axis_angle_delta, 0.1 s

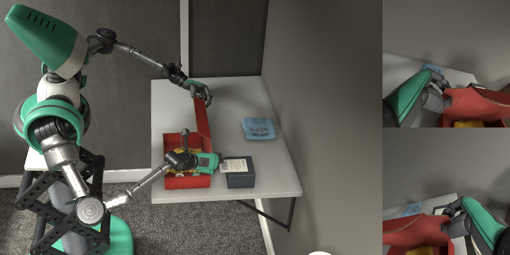R 587 -145 194, 24 78 -58, 95 -30 -1, 11, tips 15 34 125, 24 60 126, 6 59 126, -10 40 66, -22 39 60. L 596 201 195, 21 -79 -57, -97 -26 1, 14, tips 15 -32 124, 23 -61 125, 6 -60 126, -10 -40 66, -21 -39 60. Base. Camera 376 -1496 1381, 8 79 -61, 100 -10 0

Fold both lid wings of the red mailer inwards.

right position: 0.0 0.0 0.0; rotation: 0.14 0.12 0.98 0.5; gripper: 0.1; thumb: 0.0 0.3 -0.1; index: 0.0 -0.6 -0.1; middle: 0.0 -0.6 -0.1; ring: 0.0 0.0 0.0; little: 0.1 0.0 -0.1
left position: 0.1 -0.2 0.0; rotation: -0.01 0.02 -1.00 0.7; gripper: 0.6; thumb: 0.0 -0.3 0.0; index: 0.0 0.5 0.0; middle: 0.0 0.6 -0.1; ring: 0.0 0.0 0.0; little: 0.0 0.0 0.0
base: 0.0 0.0 0.0
